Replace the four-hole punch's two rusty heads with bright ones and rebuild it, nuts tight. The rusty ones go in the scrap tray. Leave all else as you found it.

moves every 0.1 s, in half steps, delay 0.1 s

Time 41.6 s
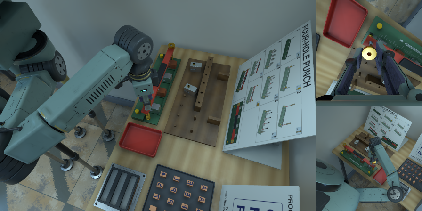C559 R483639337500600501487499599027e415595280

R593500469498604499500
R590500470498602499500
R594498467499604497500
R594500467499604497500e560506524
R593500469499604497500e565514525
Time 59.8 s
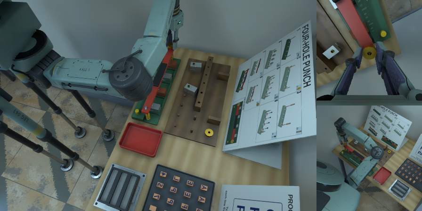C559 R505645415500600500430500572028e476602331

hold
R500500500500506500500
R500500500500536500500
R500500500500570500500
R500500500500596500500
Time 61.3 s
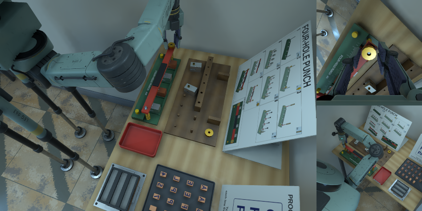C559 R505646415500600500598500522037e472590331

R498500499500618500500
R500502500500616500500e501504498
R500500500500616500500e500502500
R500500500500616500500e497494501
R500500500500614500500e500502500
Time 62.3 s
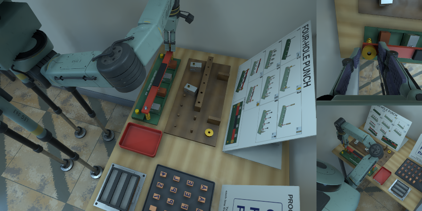C559 R505646415500600500467500406037e472590331

R500500500500612500500
R500502500500604500500
R500500500500588500500e492478502
R500500500500552500500
R502500501500520500500
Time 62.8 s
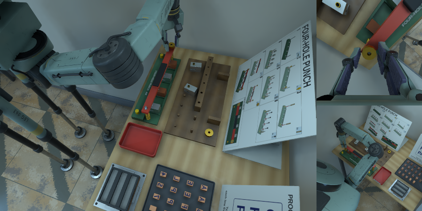C559 R505646415500600500404500473037e471586331

R500500500
hold
hold
hold
R500500500500500500472
hold
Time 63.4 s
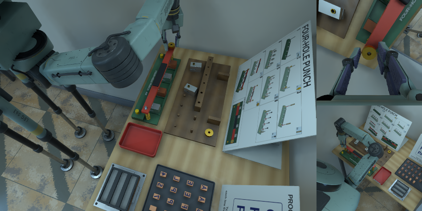C559 R505646415500600500402500482037e471586331

hold
hold
hold
hold
hold
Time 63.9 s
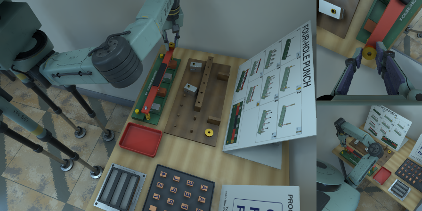C559 R505646415500600500402500482028e471586331

hold
R500500500500480500500
R500500500500448500500
R500500500500416500500
R500498500500396500500
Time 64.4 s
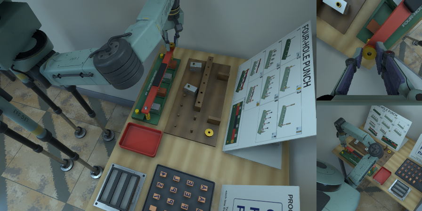C559 R505646415500600500409500458027e471587331

R500498500500388500500
R500498500500384500500
R500498500500386500500e512534500
R500498500500384500500
R500498500500382500500
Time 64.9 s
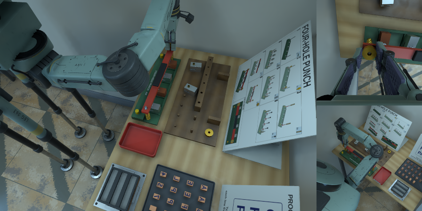C559 R505646415500600500490500401027e474595330

R500498500500386500500
R500498500500384500500
R500498500500386500500e500500500
R500498500500384500500
R500498500501386498500
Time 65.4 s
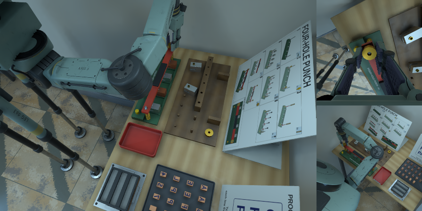C559 R505646415500600500582500442027e476600331

R500498500501386498500e497490498
R500498500500382500500
R500498500500382500500
R500498500500384500500e500502500
R500498500500384500500e496484500
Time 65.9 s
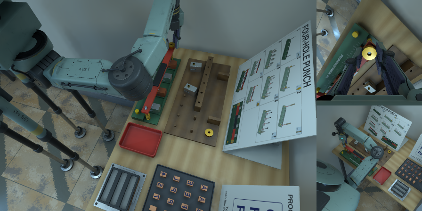C559 R505646415500600500590500543027e476601331

R500498500501386498500
R500498500501384498500
R500498500500386500500e499494502
R500498500500384500500
R500498500500384500500e502504501
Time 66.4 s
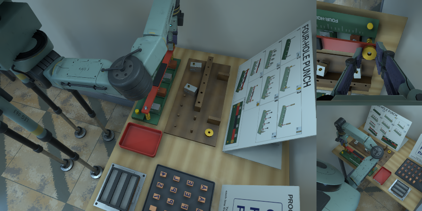C559 R505645415500600500497500600027e476600331

R500498500500388500500
R499498502500400500500
R500498500500430500500
R500498500500464500500
hold
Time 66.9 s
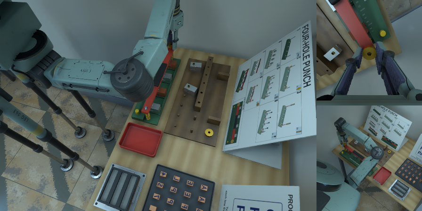C559 R505645415500600500431500572027e477603331

hold
hold
hold
hold
R499496502
hold
hold
R500496500500500500510
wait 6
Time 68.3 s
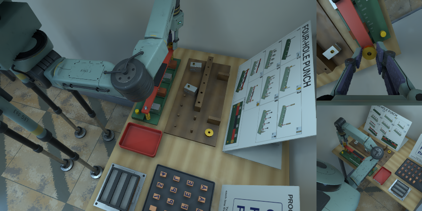C559 R505645415500600500430500572033e477603331

hold
R500502500500518500500e492474495
R500502500500552500500e487456494
R498500499500584500500
R500500500500606500500
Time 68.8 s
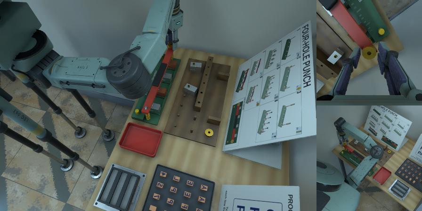C559 R505645415500600500450500587037e475598331

R500500500500612500500
R500498500500618500500e494484498
R498500499500616500500
R500500500502614501500
R500500500501616498500
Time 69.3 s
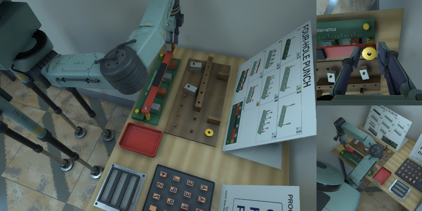C559 R505645415500600500548500587037e473592331

R501500498500618500500e493480500
R500500500500616500500e500500500
R502500501502616501500e503508499
R500500500500616500500e500500500
R500498500500618500500e501506498
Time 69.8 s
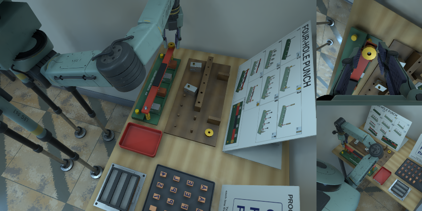C559 R505645415500600500600500500037e472589331

R500500500500616500500
R500502500500616500500e500502500
R500498500500616500500e501502498
R499500502500614500500
R500500500500616500500e500500500
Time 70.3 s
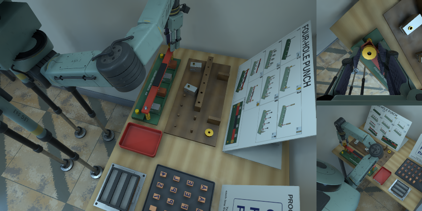C559 R505645415500600500539500408037e472588331

R500500500500616500500e500502500
R500500500500616500500e504512498
R500500500500618500500e501502498
R500500500500614500500e497494501
R500500500500616500500e500502500
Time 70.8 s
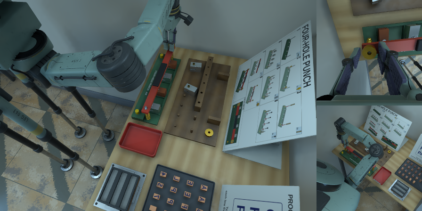C559 R505645415500600500448500415037e472590331

R500500500500610500500
R500500500500598500500
R500500500500572500500e494484501
R500500500500534500500
R501500498500508500500
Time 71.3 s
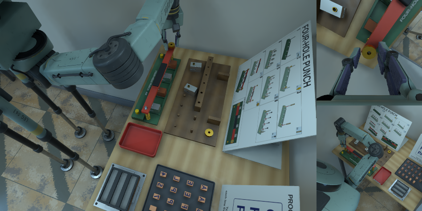C559 R505645415500600500402500482037e471587331

hold
hold
R499500502500500500471
hold
R500500500
hold
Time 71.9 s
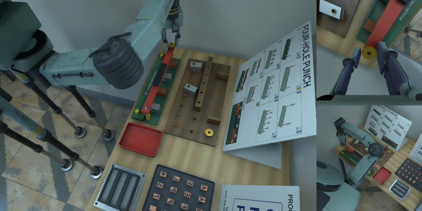C559 R505645415500600500402500482033e471586331

hold
hold
hold
hold
R500500500500480500500
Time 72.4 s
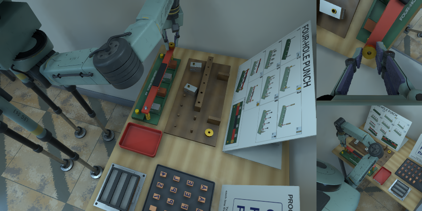C559 R505645415500600500402500482028e471587331

R500500500500446500500
R500500500500416500500
R500500500500398500500
R500500500500388500500
R500500500500384500500
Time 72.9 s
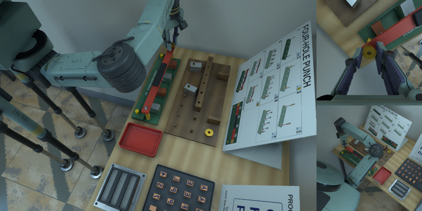C559 R505645415500600500432500426028e473592330

R500500500500384500500e512534500
R500500500500386500500
R500500500500382500500
R500500500500382500500
R500500500500386500500e500502500
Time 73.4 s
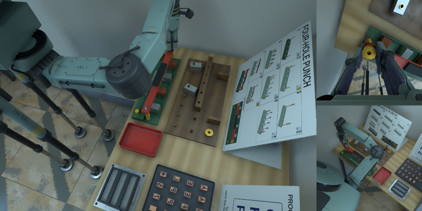C559 R505645415500600500522500402028e475599331

R502500501500384500500
R502502501501384498500
R502502501501386498500e498494499
R500502500500386500500e496484500
R499502502500382500500
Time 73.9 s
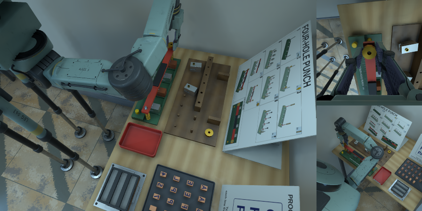C559 R505645415500600500595500470028e476600331

R499502502501382498500e503512499
R499502502501384498500e498494499
R499502502500384500500
R499502502500384500500
R499502502500384500500e498496499
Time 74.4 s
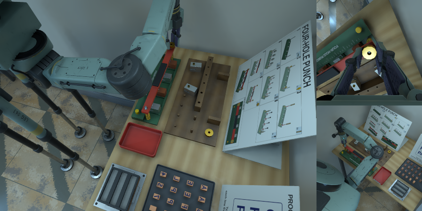C559 R505645415500600500572500569028e476599331

R499502502500384500500e497490498
R499502502500384500500
R499502502500386500500e500500500
R499502502500392500500e497490498
R497502501500400500500
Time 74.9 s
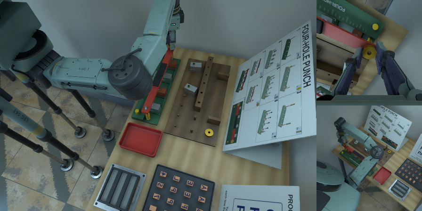C559 R505645415500600500476500597028e476600331

R498502499500428500500
R498502499500464500500
hold
hold
R498502499500500500510
